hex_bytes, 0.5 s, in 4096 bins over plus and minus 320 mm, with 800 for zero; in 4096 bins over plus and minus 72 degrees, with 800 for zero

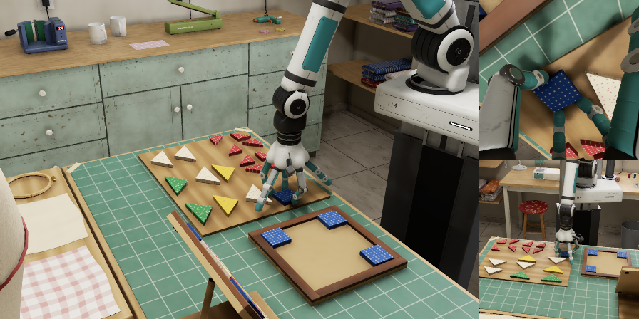R 124 702 1146, 0 100 0, -56 0 83, 55, tips 0 -36 147, 112 -36 130, 21 28 146, -20 28 147, -112 -36 130. Base. Camera 727, 0 47 88, 100 -1 0

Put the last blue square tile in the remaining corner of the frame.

8AF6A46C27FF8016A4BF38008098007D480C8238008008008047FA7FF82E80E825800800800
